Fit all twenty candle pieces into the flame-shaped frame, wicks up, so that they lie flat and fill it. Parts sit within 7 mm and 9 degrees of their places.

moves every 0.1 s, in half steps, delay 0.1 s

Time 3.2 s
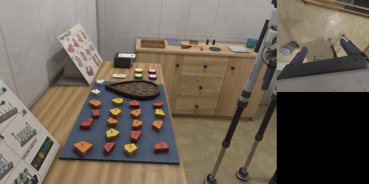C529 R607571378500600500462501592110e693540390

hold
B504500500
B515499500
B529497500
B543495501
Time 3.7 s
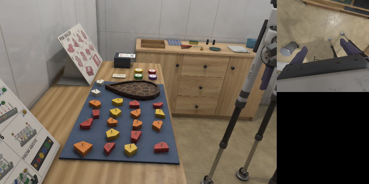C529 R604570377500600499462501592110e690540389

B553494501
B558494501
B559494500
B557495500
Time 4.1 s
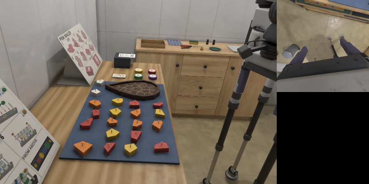C529 R582571370500600499461501592110e670540383

B550495501
B540496501
B526497500
B512499500
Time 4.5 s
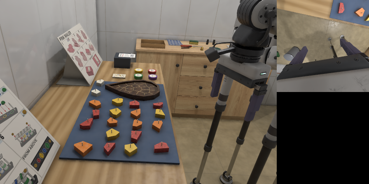C529 R562571364501600500461501592110e649540376

hold
hold
hold
hold
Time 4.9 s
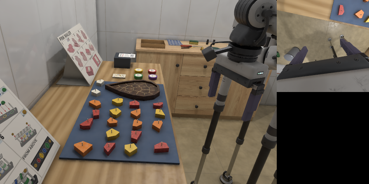C529 R561571364500600499461501592110e646540375

hold
hold
R494502504500500500460
R484506511502500500460
R469514519502502500460
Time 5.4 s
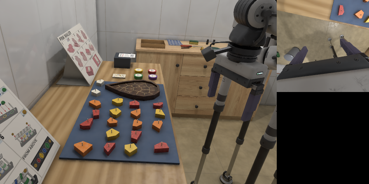C529 R561571364500600499461501592110e646540375

R455520530
R436530544500504502500
R420538553500506502460
R412542557500506500460
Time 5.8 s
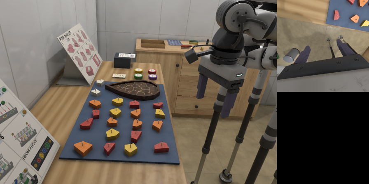C529 R551575370500600500463500593082e638541372

R414544557500504500460
R416546557500504500467
R416548555500506502500
R416552553500506502500
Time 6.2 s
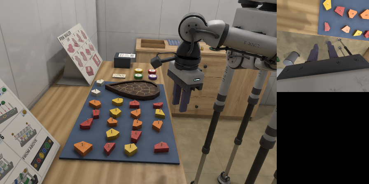C529 R532585382501600500466500594024e620542368

R420556553500504500500e410510499
R424562551500504500500
R428568549500506502500
R438580542
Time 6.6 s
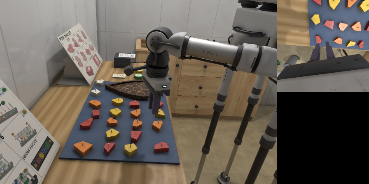C529 R515597394501600500470500595020e601545367

R449586534500504500500
R471580519500504500500
R490566506500504502500
R500544500
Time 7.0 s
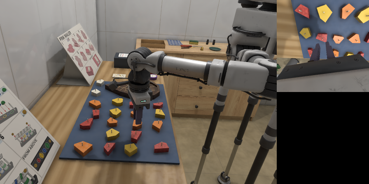C529 R504615401501600500473500596020e588553368

R500524500
R500514500
hold
R500502500
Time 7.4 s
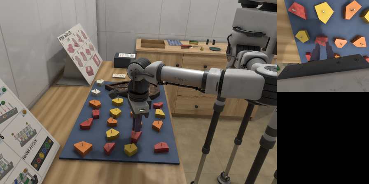C529 R504622401500600500474500597020e588557368

hold
hold
R500510498
R500520496
R500522498
